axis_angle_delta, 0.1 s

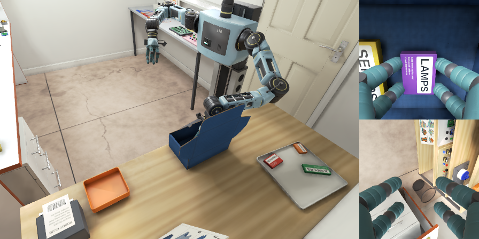R 380 -241 951, 35 45 -82, 18 83 53, 40, tips 19 -28 131, 19 28 131, -19 27 131, -19 -28 131. L 485 357 800, 0 0 -100, -99 13 0, 35, tips 18 25 130, 19 -27 130, -19 -26 131, -19 25 130. Base. Camera 1030 749 1513, -51 -55 -66, -76 64 5

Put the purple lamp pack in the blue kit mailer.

right position: 0.0 0.0 0.0; rotation: -0.24 -0.97 0.09 0.1; gripper: 4.0; thumb: 0.0 0.0 0.0; index: 0.0 0.0 0.0; middle: 0.0 0.0 0.0; ring: 0.0 0.0 0.0
left position: 0.0 0.0 -0.1; gripper: 2.8; thumb: 0.0 0.1 0.0; index: 0.0 -0.1 0.0; middle: 0.0 -0.1 0.0; ring: 0.0 0.1 0.0
base: 0.0 0.0 0.0
